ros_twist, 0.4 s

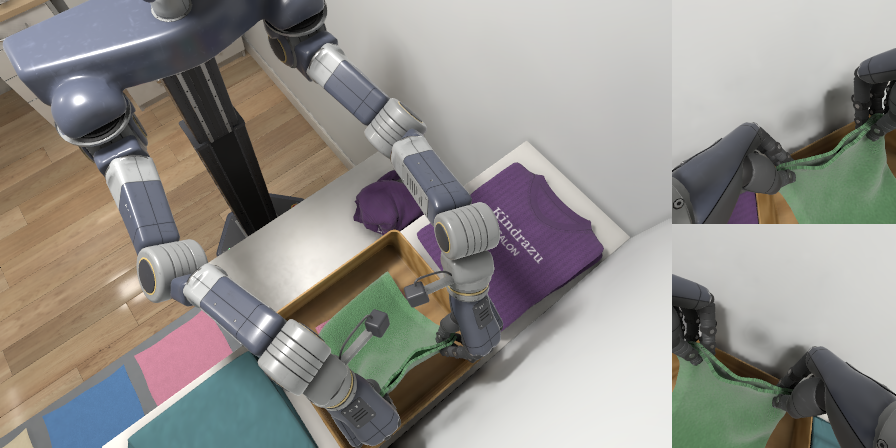R 746 -73 573, 0 26 -97, 100 2 0, 2, tips 14 34 126, 20 49 125, 5 52 125, -13 47 122, -28 49 109. L 745 66 572, 0 -26 -97, -100 1 0, 1, tips 15 -35 126, 22 -51 126, 5 -52 126, -13 -47 122, -27 -49 109. Base. Camera 691 -122 1286, -30 21 -93, 58 81 0

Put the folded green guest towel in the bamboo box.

right_twist: {linear: {x: -0.019, y: 0.000, z: -0.042}, angular: {x: 0.00, y: 0.00, z: 0.00}}
right_gripper: {position: 0.000}
right_thumb: {thumb_x: 0.000, thumb_y: 0.000, thumb_z: 0.000}
right_index: {index_x: 0.000, index_y: 0.000, index_z: 0.000}
right_middle: {middle_x: 0.000, middle_y: 0.000, middle_z: 0.000}
right_ring: {ring_x: 0.000, ring_y: 0.000, ring_z: 0.000}
right_little: {little_x: 0.000, little_y: 0.000, little_z: 0.000}
left_twist: {linear: {x: -0.021, y: 0.000, z: -0.042}, angular: {x: 0.00, y: 0.00, z: 0.01}}
left_gripper: {position: 0.000}
left_thumb: {thumb_x: 0.000, thumb_y: 0.000, thumb_z: 0.000}
left_index: {index_x: 0.000, index_y: 0.000, index_z: 0.000}
left_middle: {middle_x: 0.000, middle_y: 0.000, middle_z: 0.000}
left_ring: {ring_x: 0.000, ring_y: 0.000, ring_z: 0.000}
left_little: {little_x: 0.000, little_y: 0.000, little_z: 0.000}
cmd_vel: {linear: {x: 0.000, y: 0.000}, angular: {z: 0.000}}
